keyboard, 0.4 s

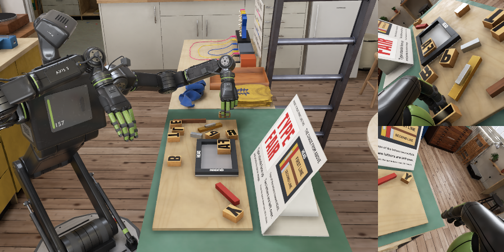R -219 563 1049, 0 100 0, 65 0 -76, 96, tips 15 -12 123, 21 106 124, 4 106 125, -13 107 122, -28 104 102. L 135 774 1558, 0 100 0, 1 0 100, 13, tips 15 -34 124, 24 -62 125, 6 -61 126, -10 -40 58, -21 -40 52. Base. Camera 828, -1 47 88, 100 3 0

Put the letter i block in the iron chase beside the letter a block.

L> a7 r32 s70 e1 x13 ring -1 -1 -1
